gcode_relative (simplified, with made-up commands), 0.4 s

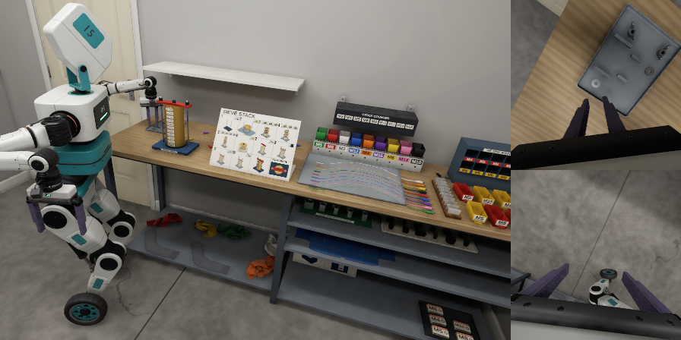R 131 -521 37, 0 0 -100, -99 13 0, 128. L 272 484 52, 0 -1 -100, 95 31 -1, 32. Base. Camera 623 -1436 750, 14 88 -46, 99 -12 7

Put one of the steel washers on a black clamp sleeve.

T2 G91 G1 X-6.0 Y34.3 Z-10.1 A0.1 B0.4 C-4.9 S32.3
